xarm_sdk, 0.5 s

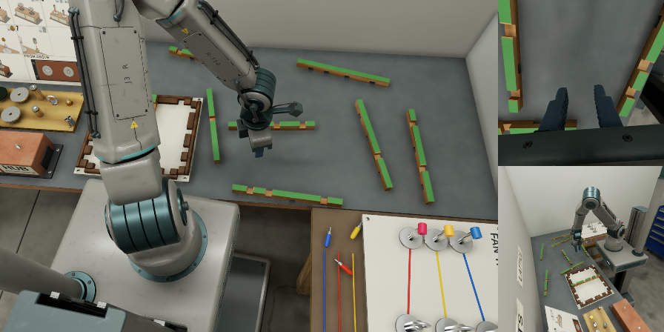R 351 -135 936, 0 0 -100, -92 -39 0, 31. Base. Camera -123 -218 1762, 45 10 -89, 19 -98 -2
arm.set_servo_cartesian([350.7, -135.1, 935.5, -179.9, -0.2, -67.2])
arm.set_gripper_position(239)
base.move(0.0, 0.0, 0.0)

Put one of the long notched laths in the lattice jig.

arm.set_servo_cartesian([274.8, -207.7, 923.2, -179.7, 0.0, -86.6])
